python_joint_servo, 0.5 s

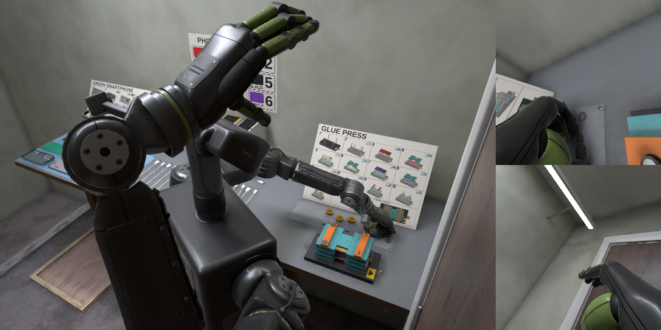R joints 51 140 51 91 -55 73 -140, 56 -200 770, 91 15 -39, 39 4 92, 96, tips 15 -12 123, 21 106 124, 4 106 125, -13 107 122, -28 104 102. L joints 76 19 -95 68 62 -43 32, 617 29 -2, 1 0 -100, -87 49 -1, 8, tips 18 -30 107, 18 -64 108, 6 -43 74, -10 -40 66, -21 -39 60. Torso joints 443. Base. Camera -173 -555 920, 38 74 -55, 87 -49 -4
right.servo_j([0.896, 2.439, 0.894, 1.586, -0.962, 1.283, -2.442])
right.gripper.move(0.096)
right.move_thumb(0.015, -0.012, 0.123)
right.move_index(0.021, 0.106, 0.124)
right.move_middle(0.004, 0.106, 0.125)
right.move_ring(-0.013, 0.107, 0.122)
right.move_little(-0.028, 0.104, 0.102)
left.servo_j([1.324, 0.328, -1.655, 1.185, 1.078, -0.742, 0.552])
left.gripper.move(0.008)
left.move_thumb(0.018, -0.030, 0.107)
left.move_index(0.018, -0.064, 0.108)
left.move_middle(0.006, -0.043, 0.074)
left.move_ring(-0.010, -0.040, 0.066)
left.move_little(-0.021, -0.039, 0.060)
torso.move(0.443)
base.move(0.000, 0.000, 0.000)

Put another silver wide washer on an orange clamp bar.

left.gripper.move(0.002)
left.move_thumb(0.018, -0.033, 0.107)
left.move_index(0.018, -0.059, 0.108)
left.move_little(-0.021, -0.039, 0.059)
